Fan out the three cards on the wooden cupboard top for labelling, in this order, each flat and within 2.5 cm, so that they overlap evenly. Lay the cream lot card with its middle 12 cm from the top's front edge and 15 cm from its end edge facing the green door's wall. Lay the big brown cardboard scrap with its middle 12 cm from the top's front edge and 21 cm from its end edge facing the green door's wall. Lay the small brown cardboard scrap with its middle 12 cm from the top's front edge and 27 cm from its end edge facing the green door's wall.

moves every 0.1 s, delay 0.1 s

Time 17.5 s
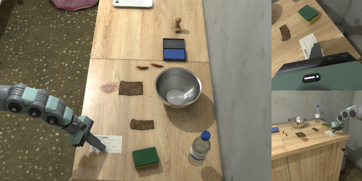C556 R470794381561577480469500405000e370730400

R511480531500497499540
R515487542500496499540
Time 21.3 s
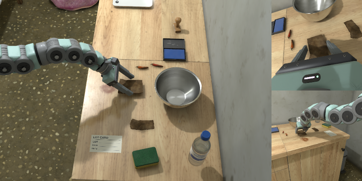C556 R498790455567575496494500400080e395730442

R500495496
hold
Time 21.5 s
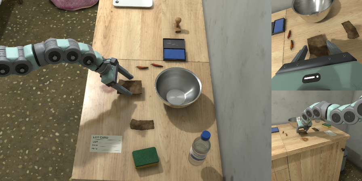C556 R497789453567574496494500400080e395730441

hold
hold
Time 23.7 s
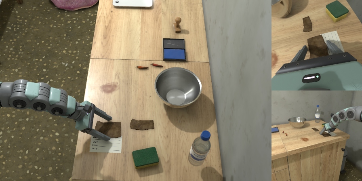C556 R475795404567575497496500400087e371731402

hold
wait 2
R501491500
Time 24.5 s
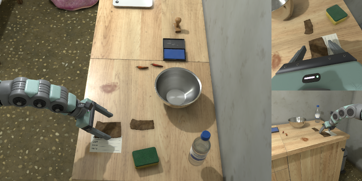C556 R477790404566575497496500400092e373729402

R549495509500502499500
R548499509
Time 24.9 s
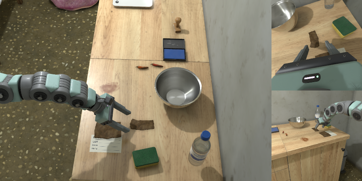C556 R497788408567574497494501400070e392727408

R526513504
R516515502499501500500
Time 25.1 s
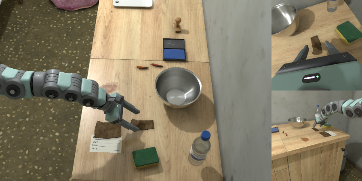C556 R506788409568574496494501400070e401725411

R511513501
R504509499
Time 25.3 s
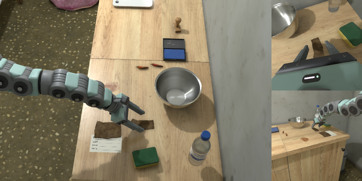C556 R510791409568573496493500400070e406725414

hold
hold
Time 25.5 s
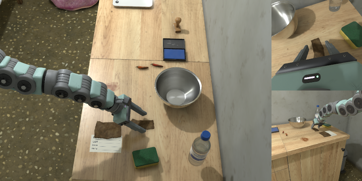C556 R511793410568573496493500400070e407725415

hold
R499503500
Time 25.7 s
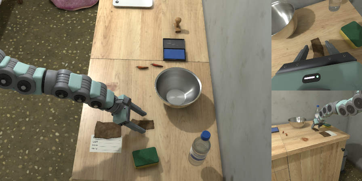C556 R511794409568573495493500400070e407725415

R498505500500500500487
R498506500
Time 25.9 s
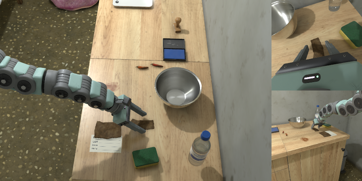C556 R511794409568573495493500400070e407725415

R498505500
R499503500
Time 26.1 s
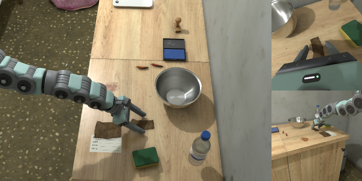C556 R510795409568573495493500400070e407725415

hold
hold
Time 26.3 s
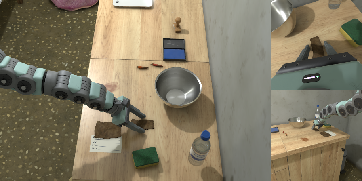C556 R510796409568573495493500400057e407726416

R500500500500500500486
hold
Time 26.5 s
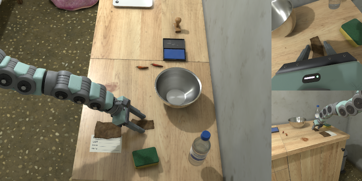C556 R510796409568573495493500400057e407726416

hold
hold
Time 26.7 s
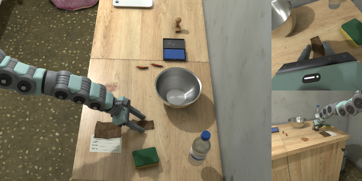C556 R510796409568573495493500400051e407726416

R500499500
R500495500
R499490501
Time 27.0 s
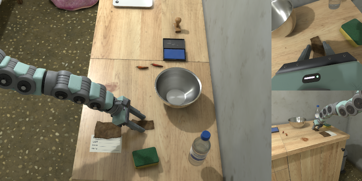C556 R510796409568573495493500400051e407726416

R496486501
R492485502
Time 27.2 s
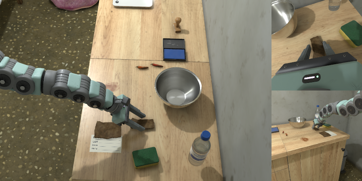C556 R510793410568574495493500400051e406725415

R492488502
R494493503
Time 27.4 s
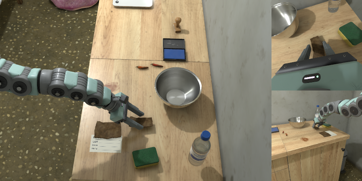C556 R508790410568574495493499400051e404725414

R498495502
hold
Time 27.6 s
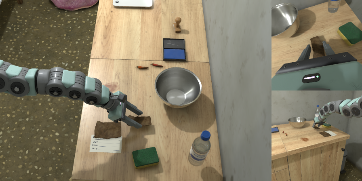C556 R507788410568573495493500400051e402725413

hold
hold
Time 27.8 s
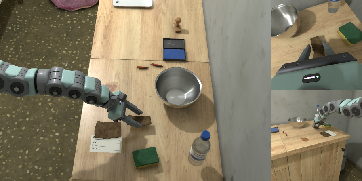C556 R507788410568573495493500400051e402725413

R492500502500500500505
R482499504
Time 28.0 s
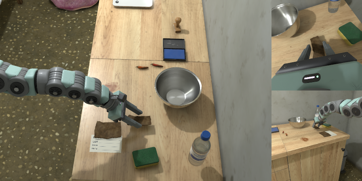C556 R506788410568573495493500400051e402725413

R469500506
R462498509
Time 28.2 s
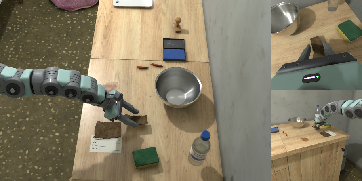C556 R501788411568573495493500400051e398726412

R456499511
R455499512e455508500
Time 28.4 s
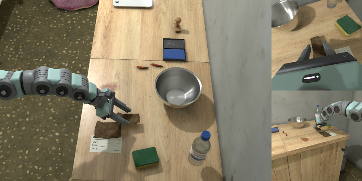C556 R493787413568573495493499400051e390728411

R458502511e458508502
R465506509
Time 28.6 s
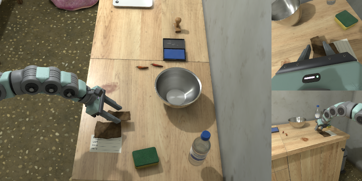C556 R483787416568573495493500400051e380730411

R479512504500499500500
R493516502
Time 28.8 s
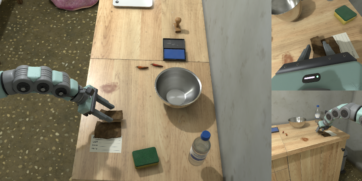C556 R476789418568573495493500400051e373731412

R500515501
R499511501500500500512
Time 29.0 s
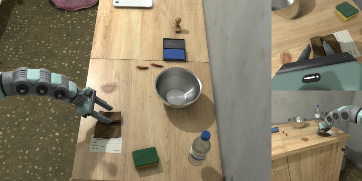C556 R476792418568573496494500400051e371732412

R498506500
hold
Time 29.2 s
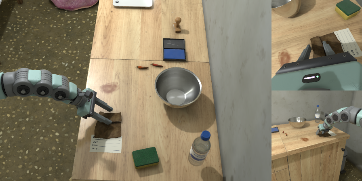C556 R475794418568573495494500400051e371733412

hold
hold
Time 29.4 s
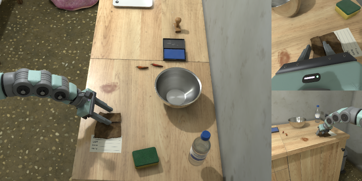C556 R475795418568573496494500400056e371733412

hold
hold
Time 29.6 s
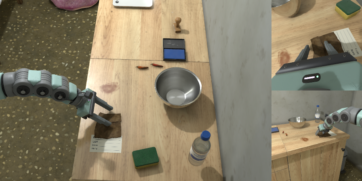C556 R475795418568573496494500400063e371733412

hold
R500493500
R499484500500500500540
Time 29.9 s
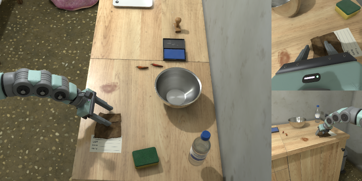C556 R475794418568573496494500400063e371733412

R493474500500500500540
R486468501500500500540
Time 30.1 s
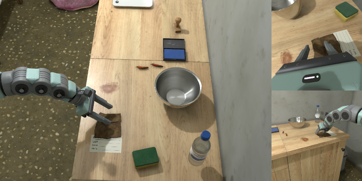C556 R475790418568573495494500400063e370732412

R479465501500500500540
R475465502500500500536
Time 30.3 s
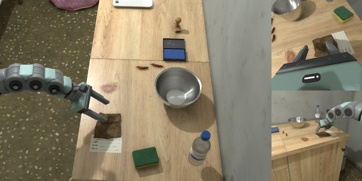C556 R471782418568573495493500400078e367730410

R473469502
R476473501
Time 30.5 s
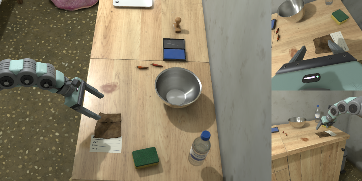C556 R465775418568573495493500400096e362727409

R483479500
R488487501
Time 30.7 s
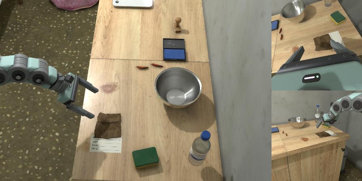C556 R460770419568573495493500400110e358725409

R495494501
hold
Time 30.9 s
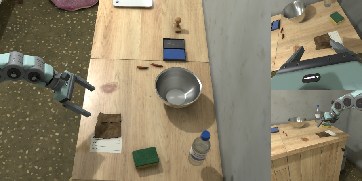C556 R458767419568573495493500400110e355724408

hold
hold
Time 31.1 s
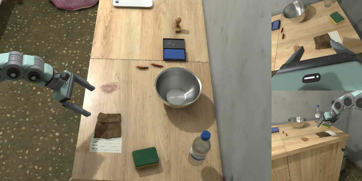C556 R458767419568573495493500400110e355724408

hold
hold
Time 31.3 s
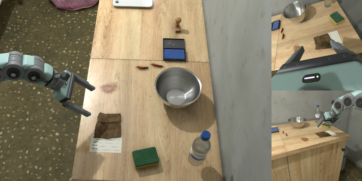C556 R458767419568573495493500400110e355724408

hold
hold
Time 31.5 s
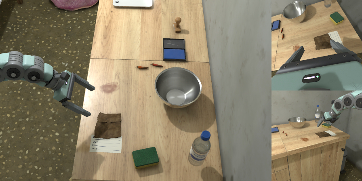C556 R458767419568573495493500400110e355724408

hold
hold
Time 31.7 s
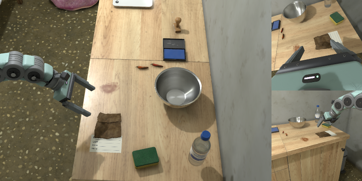C556 R458767419568573495493500400110e355724408

done
